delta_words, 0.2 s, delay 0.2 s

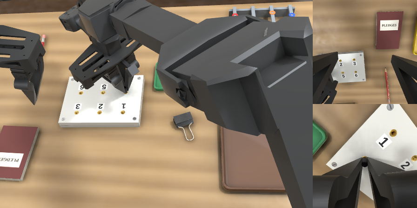R -124 559 445, 0 100 1, -71 1 -70, 6. L -256 423 336, 0 100 0, -98 0 20, 66. Camera 592, -9 81 58, 99 11 0

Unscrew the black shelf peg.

R left 1 near 3 tipnear 1 ccw 51 close 6 L right 0 tipaway 0
